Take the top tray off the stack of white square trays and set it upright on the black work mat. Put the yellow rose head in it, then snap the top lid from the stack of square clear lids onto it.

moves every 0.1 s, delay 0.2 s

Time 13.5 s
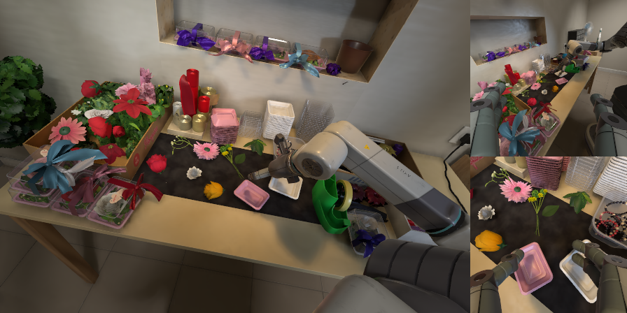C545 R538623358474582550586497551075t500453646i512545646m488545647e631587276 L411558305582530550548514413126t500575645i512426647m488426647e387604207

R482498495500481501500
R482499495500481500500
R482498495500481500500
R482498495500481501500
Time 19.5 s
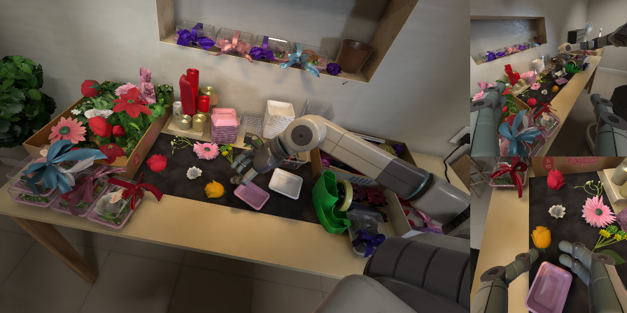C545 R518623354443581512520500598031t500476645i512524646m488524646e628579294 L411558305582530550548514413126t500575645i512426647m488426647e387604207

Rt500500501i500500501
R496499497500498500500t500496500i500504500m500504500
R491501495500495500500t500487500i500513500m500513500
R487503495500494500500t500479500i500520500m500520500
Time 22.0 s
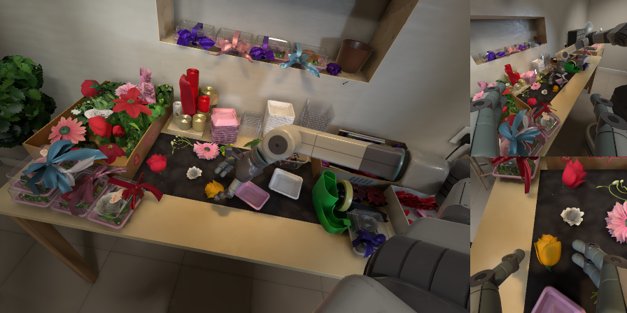C545 R506635351443582502505500600074t500454646i512545647m488545647e622567310 L411558305582530550548514413126t500575645i512426647m488426647e387604207

hold
hold
hold
hold
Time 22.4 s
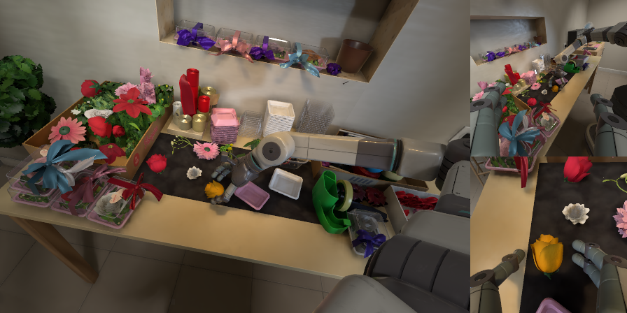C545 R504639351443582503505500600074t500454646i512545647m488545647e620561314 L411558305582530550548514413126t500575645i512426647m488426647e387604207

hold
R502497497
hold
hold
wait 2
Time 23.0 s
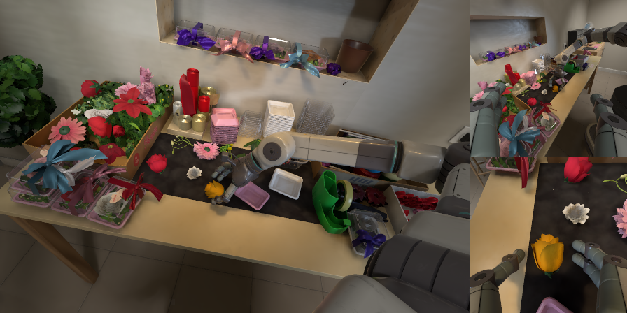C545 R504639351443582503505500600074t500454646i512545647m488545647e620562313 L411558305582530550548514413126t500575645i512426647m488426647e387604207

Rt500505500i500495500m500495500
Rt500511500i500489500m500489500
Rt500512500i500488500m500488500
Rt500512500i500488500m500488500
Rt500512500i500488500m500488500
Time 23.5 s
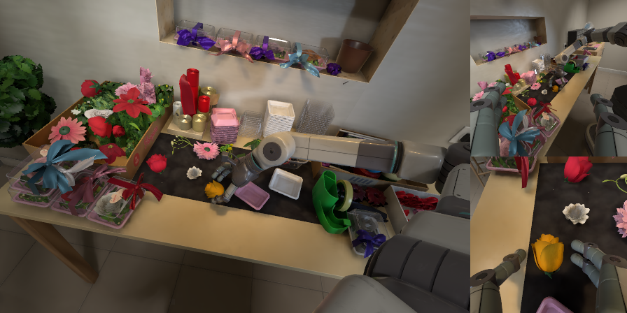C545 R504639351443582503505500600066t500458646i512541647m488541647e620562313 L411558305582530550548514413126t500575645i512426647m488426647e387604207

Rt500512500i500488500m500488500
Rt500503500i500499500m500499500
Rt500503498i500497498m500500499
hold
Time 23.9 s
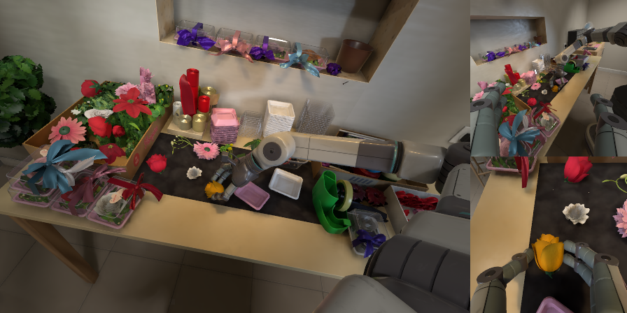C545 R504639351443582503505500600042t500470646i512530647m488528647e620562313 L411558305582530550548514413126t500575645i512426647m488426647e387604207

Rt500506499i500493499m500495499
Rt500506499
hold
hold
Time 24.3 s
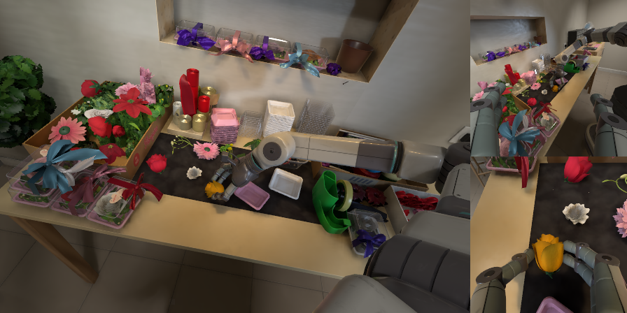C545 R504639351443582503505500600041t500470645i512529646m488528646e620562313 L411558305582530550548514413126t500575645i512426647m488426647e387604207

R501484498
R503470499500501500500e507516488
R511462500500505500500e513528476
R521464501500510500500e514531469
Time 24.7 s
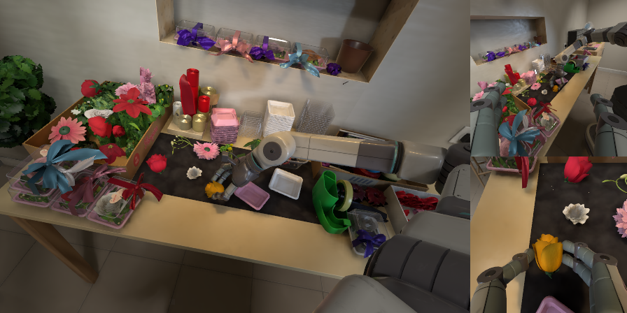C545 R504637351443582503505500600039t500471646i512528647m488526647e621564312 L411558305582530550548514413126t500575645i512426647m488426647e387604207

R531476503500515500500
R535487505500518500500
R537495506500519500500
R537497506500519500500
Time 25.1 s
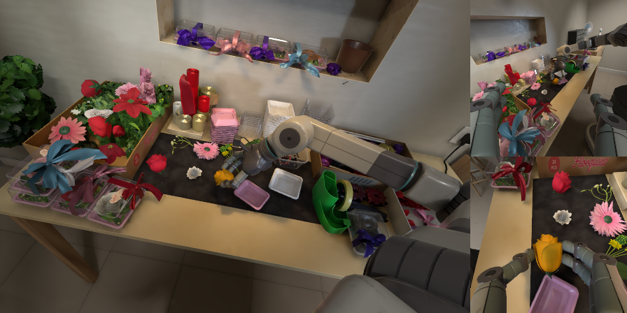C545 R512624352443582510517500598039t500471645i512527647m488526646e627577299 L411558305582530550548514413126t500575645i512426647m488426647e387604207

R536498506500519499500
R537498506500519499500
R535498506500518500500
R536498505500518500500
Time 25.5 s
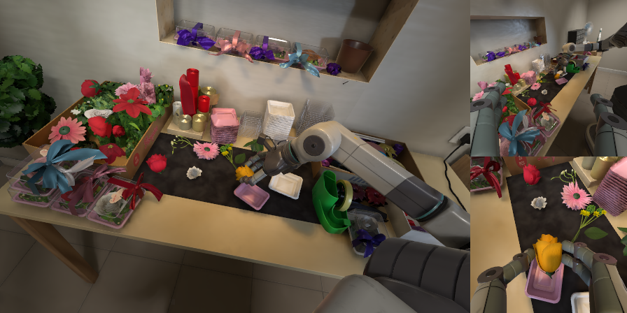C545 R528623356448582525544500590038t500472645i512527647m488526646e630587281 L411558305582530550548514413126t500575645i512426647m488426647e387604207

R536498505500519499500
R536498506500519499500
R536498506500519500500
R536498506500519500500
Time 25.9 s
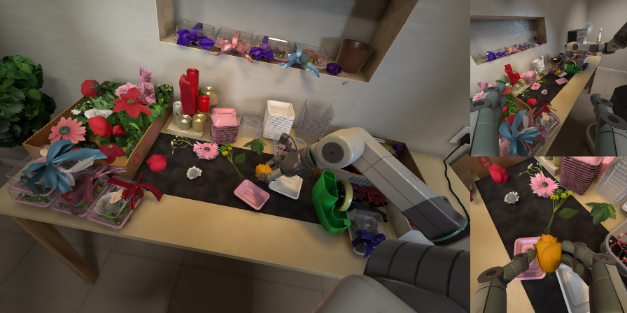C545 R543623359456582538566500576037t500472645i512527647m488526646e631591268 L411558305582530550548514413126t500575645i512426647m488426647e387604207

R534502506500518500500
R530506505500516500500
R520512503500510499500
R509514501501505499500
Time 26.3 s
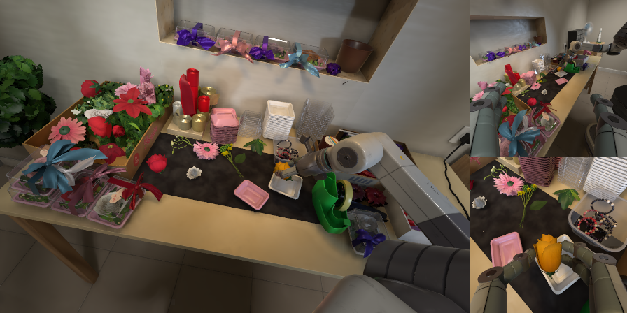C545 R557623362467582547583501556037t500472645i512527647m488526646e630593259 L411558305582530550548514413126t500575645i512426647m488426647e387604207

R502510500
hold
hold
hold
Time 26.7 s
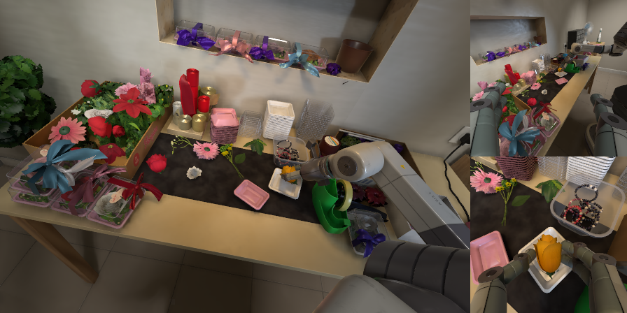C545 R563629363473582551588500547036t500472645i512527647m488525646e629594255 L411558305582530550548514413126t500575645i512426647m488426647e387604207

hold
hold
R499499499
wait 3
R499508499
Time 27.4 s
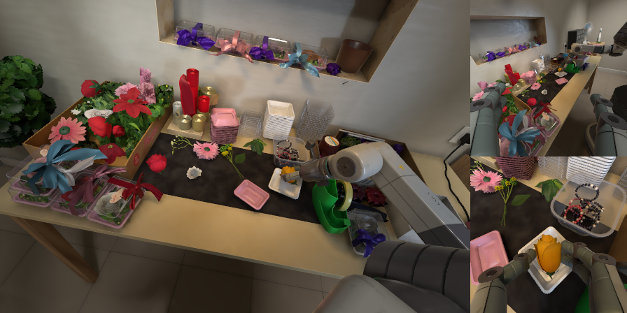C545 R563629363473582551588500548036t500473645i512526647m488525646e629594255 L411558305582530550548514413126t500575645i512426647m488426647e387604207

R499518499
R499521499
R500515499
R500508499
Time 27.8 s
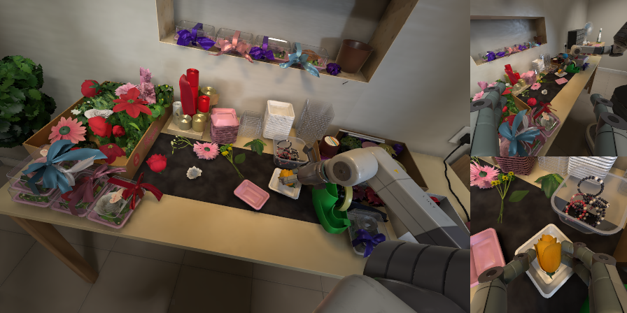C545 R562634363473582551588500547036t500473645i512526647m488525646e629595255 L411558305582530550548514413126t500575645i512426647m488426647e387604207

hold
hold
hold
Rt500502500i500498500m500499500
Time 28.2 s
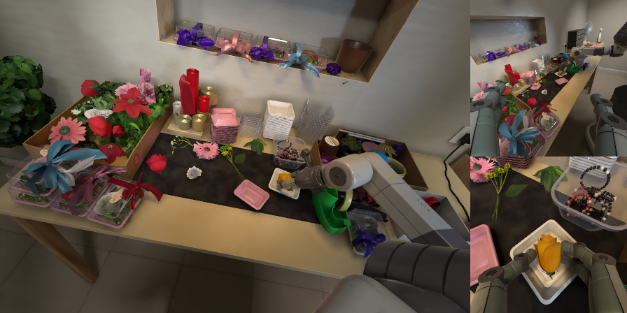C545 R562638363473582551588500548036t500473645i512526647m488525646e629596254 L411558305582530550548514413126t500575645i512426647m488426647e387604207

Rt500499500i500500501m500501500
Ri500501500
Rt500498500i500502500m500502500
Rt500498500i500503499m500503500
Rt500497500i500503500m500503500
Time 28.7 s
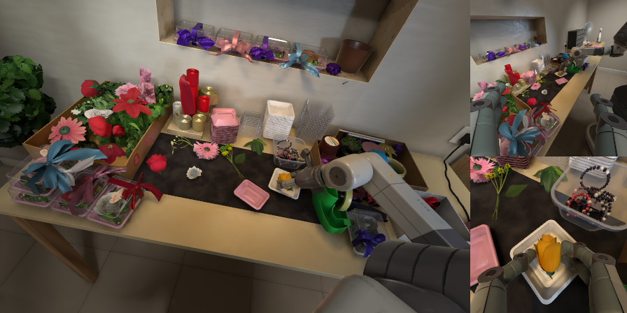C545 R562638363473582551588500548038t500472645i512527647m488526646e629596254 L411558305582530550548514413126t500575645i512426647m488426647e387604207

Rt500492500i500508500m500509500
Ri500507500
hold
hold
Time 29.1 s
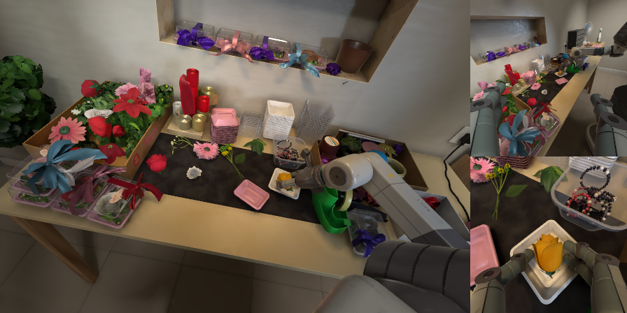C545 R562638363473582551588500548048t500467645i512532647m488531647e629596254 L411558305582530550548514413126t500575645i512426647m488426647e387604207

hold
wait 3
R500484499t500494500i500505499m500506500
R502469500500501500500t500489500i500511499m500511500
R507459506500504500500t500484500i500516500m500516500
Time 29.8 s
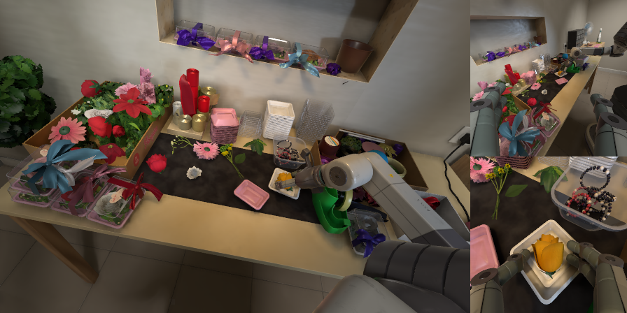C545 R562638363473582551588500548056t500463645i512536647m488536646e629596254 L411558305582530550548514413126t500575645i512426647m488426647e387604207

R513456514500508499500t500482500i500518500m500518500
R520458524500514499500t500482500i500519500m500519500
R526462530500517498500t500484500i500516500m500517500
R528466532500518498500t500489500
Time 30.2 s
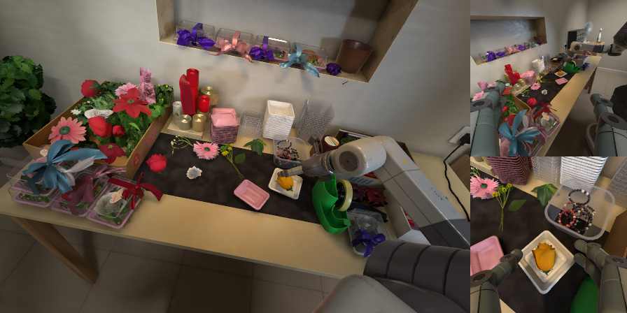C545 R565624366476582552590500543086t500448646i512551647m488550647e630594258 L411558305582530550548514413126t500575645i512426647m488426647e387604207

R529465533501519498500
R528466535501518498500
R526468535501517498500
R525471539500515498500
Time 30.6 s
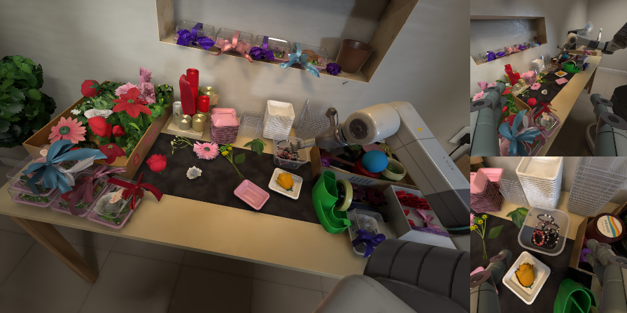C545 R577609379491582556598498519118t500432646i512567647m488567647e631590271 L411558305582530550548514413126t500575645i512426647m488426647e387604207

R523476542500512498500
R519481544501509499500
R516485545501507499500
R513489545501505499500
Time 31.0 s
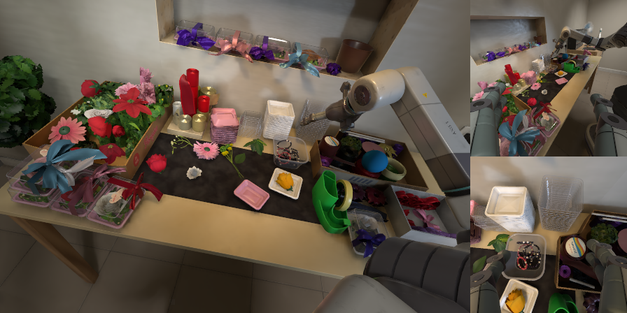C545 R588598396505583556600495498119t500431646i512567647m488567647e630582287 L411558305582530550548514413126t500575645i512426647m488426647e387604207

R510492543
R507495532
R505496522
R502498510
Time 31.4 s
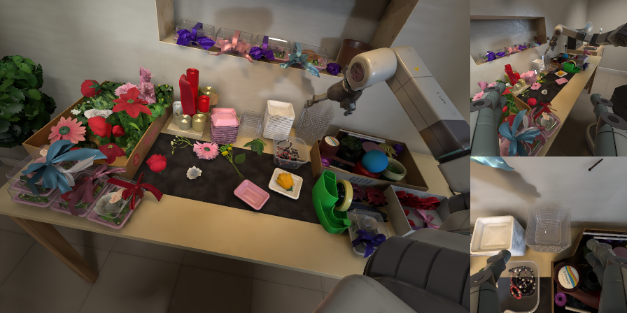C545 R593594414510582556599494490119t500431646i512567647m488567647e627572300 L411558305582530550548514413126t500575645i512426647m488426647e387604207

hold
hold
R500498498
R500499500
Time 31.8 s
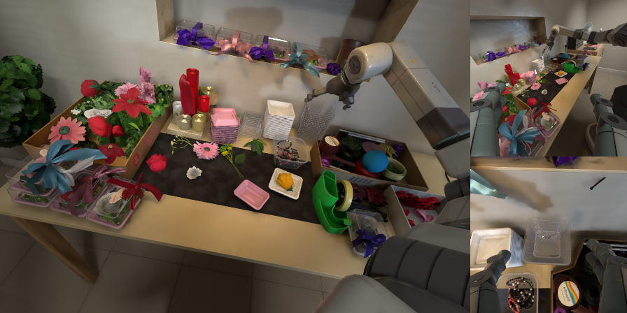C545 R595594421510582556599494490119t500431646i512567647m488567647e626568304 L411558305582530550548514413126t500575645i512426647m488426647e387604207

R501505509
R502512518
R502516520
R502516516
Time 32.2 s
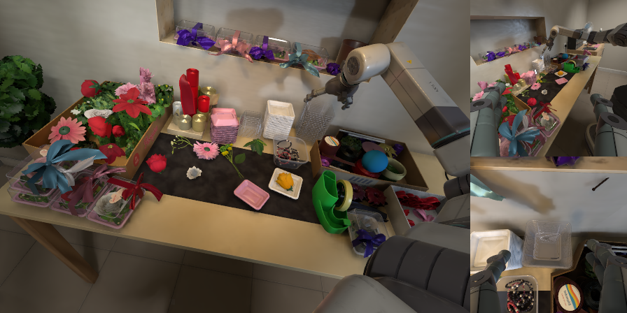C545 R595596424510582556599494490119t500431646i512567647m488567647e625567305 L411558305582530550548514413126t500575645i512426647m488426647e387604207

R501513509
R501510503
R500505500
hold
